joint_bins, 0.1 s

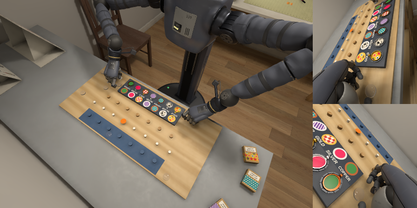R joints 66 58 -87 123 43 -55 48, 472 -159 847, 1 0 -100, 88 48 1, 27, tips 16 18 107, 16 76 108, 6 43 74, -10 40 66, -22 39 59. L joints -32 119 -13 130 -1 -5 87, 372 299 847, 0 -1 -100, -73 68 0, 27, tips 17 -18 107, 16 -76 107, 6 -44 74, -10 -40 66, -21 -39 59. Torso joints 664. Base. Camera 785 420 1582, -41 -36 -84, -67 74 1

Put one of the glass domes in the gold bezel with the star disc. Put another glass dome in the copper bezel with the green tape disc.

126 127 127 126 126 130 128 66 128 129 128 128 127 128 128 128 128 128 128 128 128 128 128 122 125 131 126 127 127 126 65 128 127 128 128 129 128 128 128 128 128 128 128 128 128 128 128 128 128 128
